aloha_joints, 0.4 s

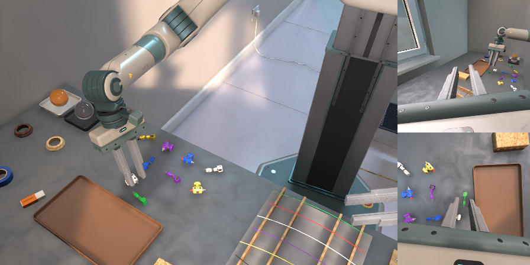R joints 14 39 -5 86 -126 91 -67, 554 -451 813, 11 27 -96, 93 -36 1, 26. L joints 7 19 -13 109 -96 52 -51, 577 46 1006, 43 -89 -14, -89 -45 12, 28. Torso joints 845. Camera 1048 -43 1583, -65 -30 -70, -42 91 0
[0.116, 0.339, -0.235, 1.897, -1.672, 0.900, -0.887, 0.22, 0.247, 0.675, -0.080, 1.496, -2.191, 1.582, -1.171, 0.20, 0.845]

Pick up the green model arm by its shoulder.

[0.118, 0.339, -0.235, 1.898, -1.672, 0.901, -0.884, 0.22, 0.292, 0.638, -0.154, 1.389, -2.261, 1.537, -1.223, 0.20, 0.844]
